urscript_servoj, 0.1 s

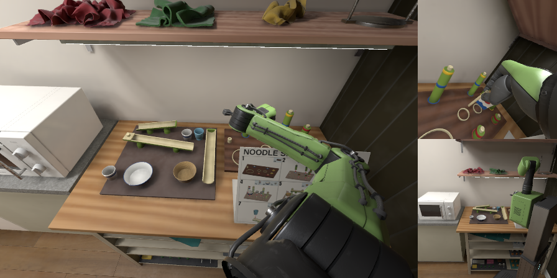R joints 0 64 112 -110 91, 397 -583 232, 4 -45 -89, 1 -89 45, 0, tips 15 35 124, 16 54 126, 6 44 70, -10 41 62. Torso joints 765. Base. Head -40 45. Camera 112 -53 694, 54 -45 -70, -64 -77 0
servoj([-0.0070, 1.1087, 1.9541, -1.9120, 1.5928])
rq_move(255)
set_thumb([0.015, 0.035, 0.124])
set_index([0.016, 0.054, 0.126])
set_middle([0.006, 0.044, 0.070])
set_ring([-0.010, 0.041, 0.062])
set_torso([0.765])
set_base([0.000, 0.000, 0.0000])
set_head([-0.6961, 0.7818])

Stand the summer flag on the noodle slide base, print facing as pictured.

servoj([-0.0280, 1.1200, 1.9625, -1.8704, 1.5991])
rq_move(254)
set_thumb([0.015, 0.039, 0.123])
set_index([0.017, 0.050, 0.125])
set_base([0.000, 0.000, -0.0006])
